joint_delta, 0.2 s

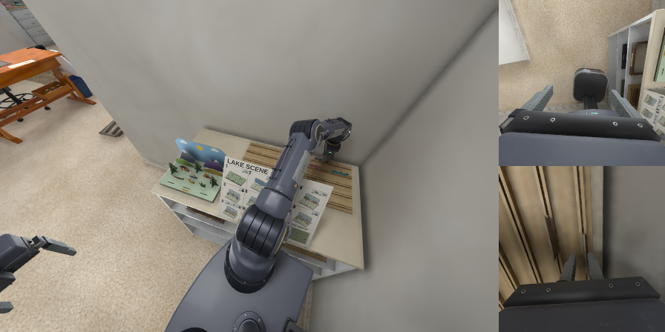R joints 87 55 -33 42 35 66 58, -15 -816 881, 1 -5 -100, 21 -98 6, 22. L joints -30 16 -12 96 -16 76 23, 420 150 1153, 0 0 -100, 0 -100 0, 110. Torso joints 582. Base. Head -58 52. Camera 11 -66 1589, 33 -52 -79, -85 -53 0

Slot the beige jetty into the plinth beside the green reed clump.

R505522504477503491502500
